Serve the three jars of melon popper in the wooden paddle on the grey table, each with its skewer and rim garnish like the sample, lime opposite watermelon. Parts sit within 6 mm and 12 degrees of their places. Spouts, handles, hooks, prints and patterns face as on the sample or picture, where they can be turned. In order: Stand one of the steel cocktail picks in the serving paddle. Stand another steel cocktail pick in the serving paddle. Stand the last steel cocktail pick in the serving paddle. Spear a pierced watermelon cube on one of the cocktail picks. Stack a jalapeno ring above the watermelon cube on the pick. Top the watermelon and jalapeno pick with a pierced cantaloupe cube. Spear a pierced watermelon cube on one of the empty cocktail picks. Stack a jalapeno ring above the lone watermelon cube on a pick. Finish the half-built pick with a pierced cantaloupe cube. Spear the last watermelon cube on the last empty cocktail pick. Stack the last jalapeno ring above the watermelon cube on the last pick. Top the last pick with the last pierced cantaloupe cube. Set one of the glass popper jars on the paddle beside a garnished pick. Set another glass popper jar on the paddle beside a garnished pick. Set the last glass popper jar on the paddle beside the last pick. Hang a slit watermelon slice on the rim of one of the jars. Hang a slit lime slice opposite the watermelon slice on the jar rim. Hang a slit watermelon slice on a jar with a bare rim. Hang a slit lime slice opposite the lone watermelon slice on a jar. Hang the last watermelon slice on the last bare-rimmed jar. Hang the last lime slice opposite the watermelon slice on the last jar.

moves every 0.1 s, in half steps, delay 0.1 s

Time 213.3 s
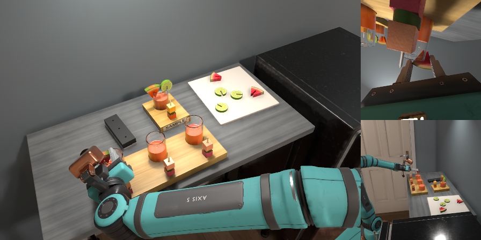C545 R439663372464523590421544457044

hold
hold
R502498499500500500508
hold
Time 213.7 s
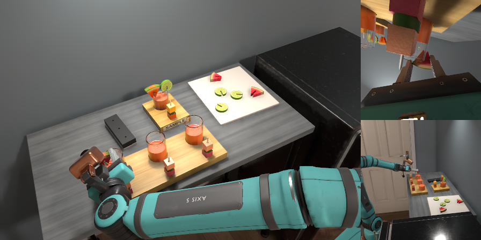C545 R439664372464523590421544457044

hold
hold
R505496496
R508494485
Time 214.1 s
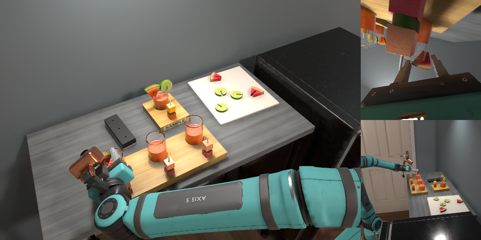C545 R439664372464523590421544457052

R514488473
R518476458500496500500
R521462450499494503500
R521440455497496504500
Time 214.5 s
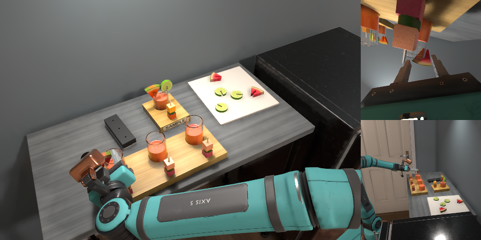C545 R441662368463523590421544456052

R521424470495500504500
R532420502495508503500
R550434536492516497500
R579456573487528491500
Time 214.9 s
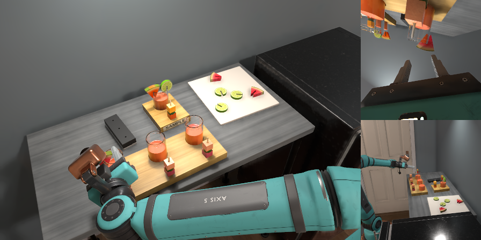C545 R444652365463524590420542456052

R605478601482536482500
R625496618476542474500
R634510623469544468500
R639520624464546466500
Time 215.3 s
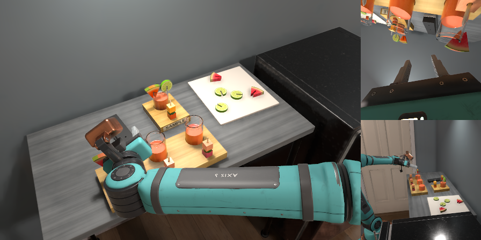C545 R459649380482535592418546466052

R638526623457544465500
R637528621451544468500
R636528619446542470500
R635528617441538475500
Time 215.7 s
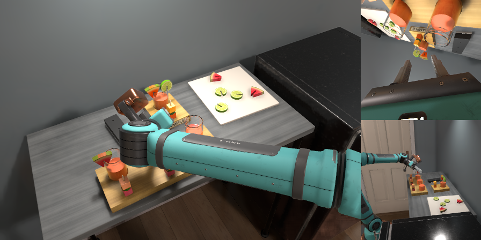C545 R479653398509555583420553474052

R635528615437534479500
R631528613436530486500
R626526611437528492500
R621526611438524501500
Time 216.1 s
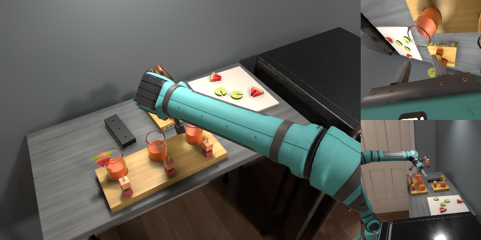C545 R498657416529576558421553470052

R619524610439520507500
R619524612442516514500
R618524614445512519500
R619524616451508523500
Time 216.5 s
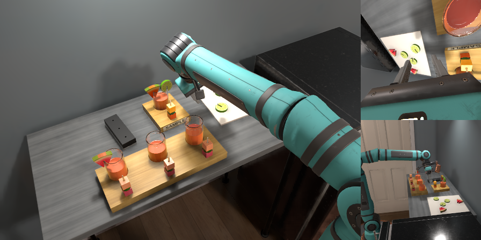C545 R515661433531591528416540464052

R618526617456506528500
R615532616461506530500
R609540612465504530500
R595552597470504525500
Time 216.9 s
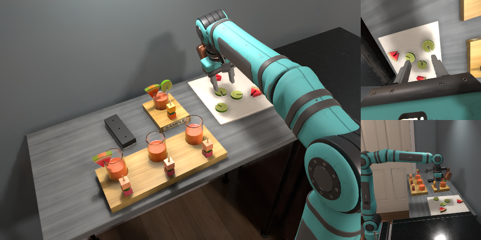C545 R532665450518598504410518460052

R576560577475502521500
R553560550478500515500
R531550527485500510500
R515534513490498507500
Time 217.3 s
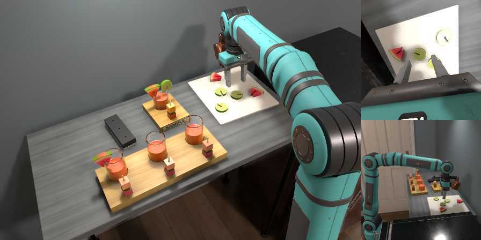C545 R544674462507599490409503459052

hold
R502506499
R499502498500500500500
hold
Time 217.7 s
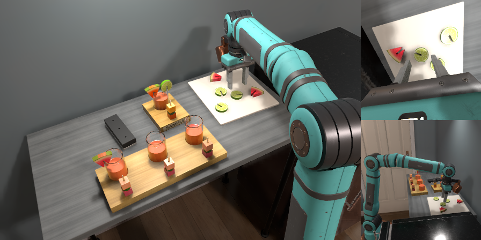C545 R545678463505599487409499459052

hold
hold
hold
hold
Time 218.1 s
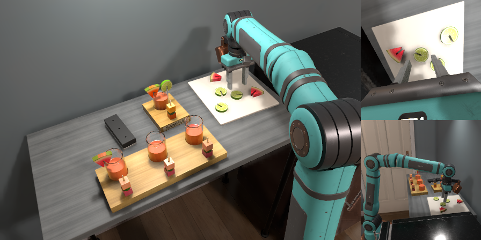C545 R545678463505599487409499459052

R496498497
hold
hold
hold
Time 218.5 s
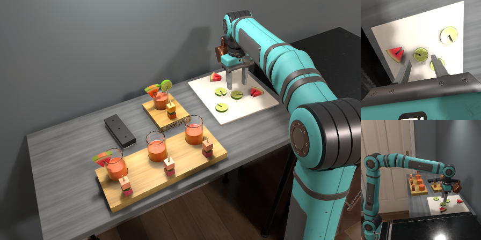C545 R544678463505599487409499459052

hold
R501510497
R502524499
R502540499
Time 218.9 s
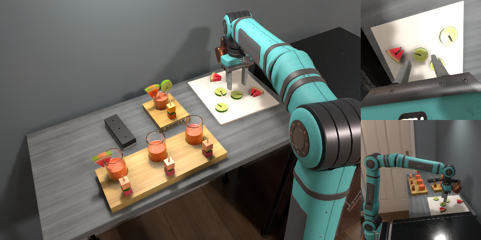C545 R544679463505599487409499459052

R500548500499500498500
R499544498
R499536498
R499522498
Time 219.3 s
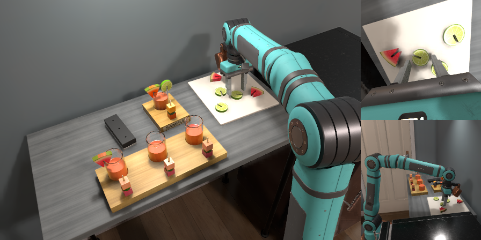C545 R544686463506599487409500459052

hold
hold
hold
hold
